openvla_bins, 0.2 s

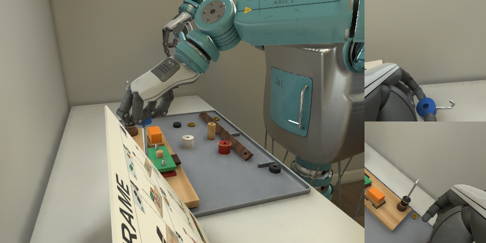R -19 -234 908, 9 98 19, -91 16 -39, 27, tips 15 17 124, 15 76 125, 6 43 74. L -74 2 499, -27 74 61, 72 -27 64, 15, tips 17 -26 107, 17 -66 108, 6 -45 65. Base. Camera 384, -1 -93 -37

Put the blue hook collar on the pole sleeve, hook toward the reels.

128 128 128 128 128 128 72 128 128 128 128 128 128 128 128 128 128 138 132 128 128 128 0 128 128 128 128 128 128 128 128 128 128 128 128
